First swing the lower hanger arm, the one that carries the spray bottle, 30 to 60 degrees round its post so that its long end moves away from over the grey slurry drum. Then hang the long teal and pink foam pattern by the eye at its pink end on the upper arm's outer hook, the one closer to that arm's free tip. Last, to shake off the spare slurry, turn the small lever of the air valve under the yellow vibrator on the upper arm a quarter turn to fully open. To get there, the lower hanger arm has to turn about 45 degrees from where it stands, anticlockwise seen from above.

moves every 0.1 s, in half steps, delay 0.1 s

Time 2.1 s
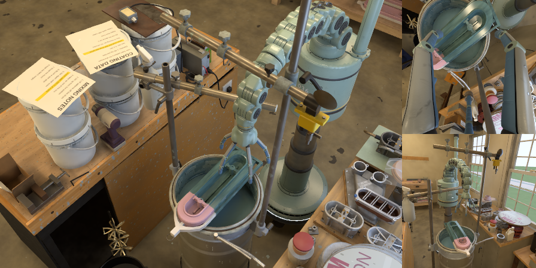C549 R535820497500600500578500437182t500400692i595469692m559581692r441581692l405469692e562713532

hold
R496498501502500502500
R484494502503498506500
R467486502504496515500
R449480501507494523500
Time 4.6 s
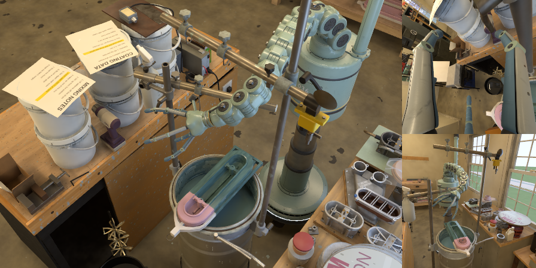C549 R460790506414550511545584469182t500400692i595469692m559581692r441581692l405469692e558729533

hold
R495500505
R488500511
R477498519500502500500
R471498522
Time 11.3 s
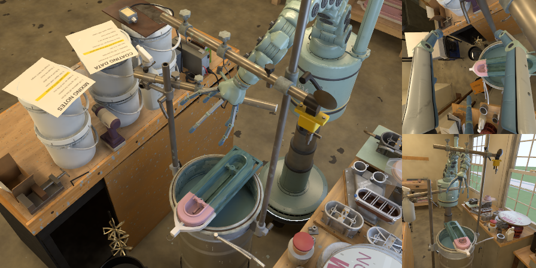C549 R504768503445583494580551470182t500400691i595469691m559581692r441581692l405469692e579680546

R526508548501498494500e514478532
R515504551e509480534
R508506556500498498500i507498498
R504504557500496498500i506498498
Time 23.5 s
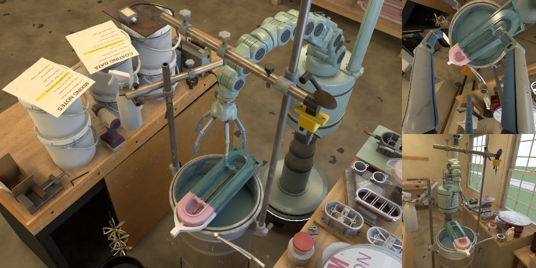C549 R512805505486598483578500437182t500400691i596469692m559581692r441581692l405469691e560715551

R502546498e500548500
R500548502e500546500
R500544500e500544502
R500544498e500544500
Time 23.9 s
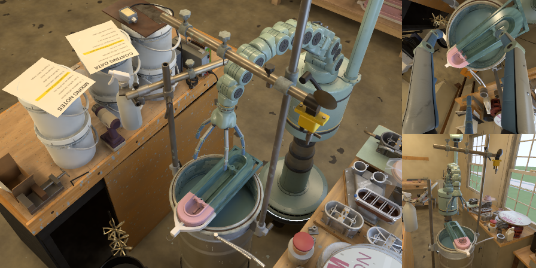C549 R512815505486598483578500437182t500400691i596469692m559581692r441581692l405469692e560724551

R498546502e500548500
R500548500e500548502
R502546500e500546500
R500546502e500546500
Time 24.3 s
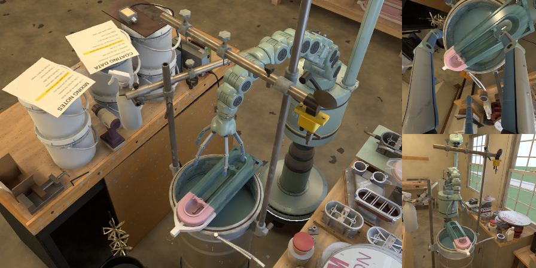C549 R512825505486598483578501437182t500400691i596469692m559581692r441581692l405469691e560734551

R500544498e500546500
R500546500e500548500
R500548502e500548500
R502548498e500548500
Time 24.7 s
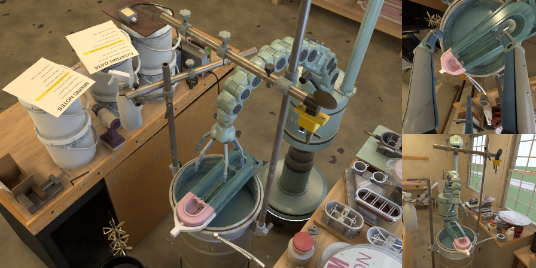C549 R512835505486598483578500437182t500400691i596469692m559581692r441581692l405469691e560744551

R500546500e500546500
R500548500e500548500
R500548500e500548500
R500542500e500544502
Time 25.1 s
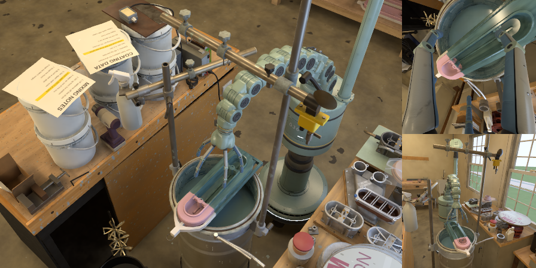C549 R512846504486598483578500437182t500400691i596469692m559581692r441581692l405469691e560754551

R500538500e500542500
R500536502e502542502
R500530500e502536502
R500520500e502524500
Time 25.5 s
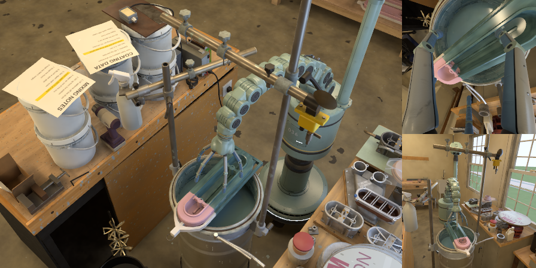C549 R512854505486598483578501437182t500400691i596469692m559581692r441581692l405469692e560763551

R500512500e502514500
hold
hold
hold
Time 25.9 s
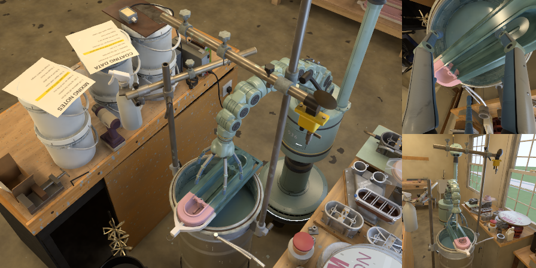C549 R512855505486598483578500437182t500400691i596469692m559581692r441581692l405469691e560764551

R497508494502500498500t500501500i499500500m499499500r501499500l501500500
R490514484503500496500t500507500i493502500m496495500r504495500l506502500
R484526470505500497500t500511500i489504500m494491500r506491500l511503500
R479534461507500495500t500507502i490503503m494491503r506491503l510503503
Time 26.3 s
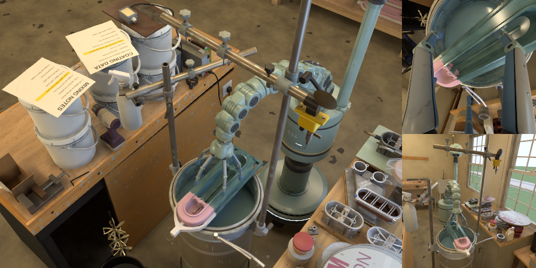C549 R511857502488598485578500437178t500405692i591470692m556577692r444577692l409470692e558770547

R481538463507498495500t500498500i501500500m500500499r500500499l500500499e470578451
R484536468505498495500t500499499i499500499m499499499r501499499l501500499e469578463
R491534479503500496500i501500498r500500498l500500498e475568474
R494536483502500498500t500504500i498501499e486552484
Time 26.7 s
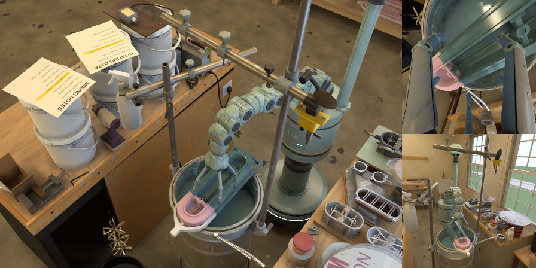C549 R507865495492599490578500438167t500408691i585472692m552572691r448572691l415472691e552787537

R495534493t500510502i488504503m492489503r508489503l513504503
R498532498t500502500i499500500m500501500r500500501l501500500
R500530500r499502499
R500518500500500500500r496506498
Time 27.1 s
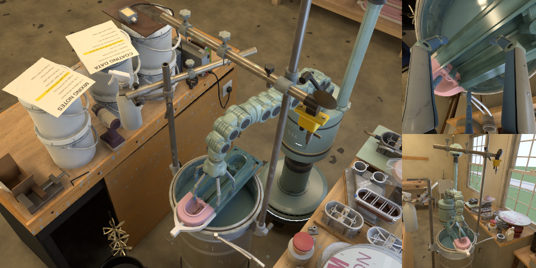C549 R507871494492599491578500438157t500414692i580474693m549568693r451568693l421474693e551791536

R500508500
hold
Rl499500500
hold
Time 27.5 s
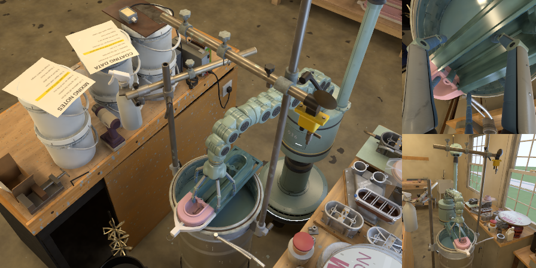C549 R507873494492599491578500438165t500411691i584473692m552572691r448572691l416473691e551792536

hold
hold
hold
R502502498
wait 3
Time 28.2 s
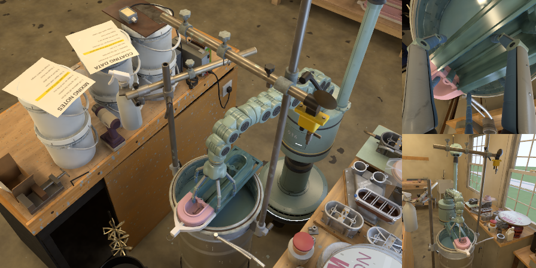C549 R507873494492599491578500438165t500411691i584473692m552572691r448572691l416473691e551791536

Rt500506501m495493501r505493501
Rt500517504m491487503r509487503
Rt500517504m491487503r509487503
Rt500517503m491487502r509487502
Rt500517503m491487502r509487502
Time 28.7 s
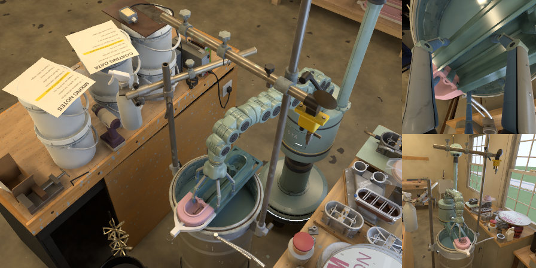C549 R507873494492599490578500438146t500420694i584473692m547564693r454564693l416473691e551792536

Rt500518503
Rm493489501r507489501
Rm494490501r506490501
Rt500518502m495490501r505490501
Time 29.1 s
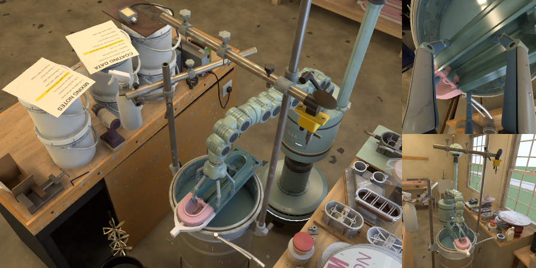C549 R507873494492599491578500438140t500423696i584473692m545562694r456561694l416473691e551791536

Rm497491501r503491501
hold
hold
R500496500
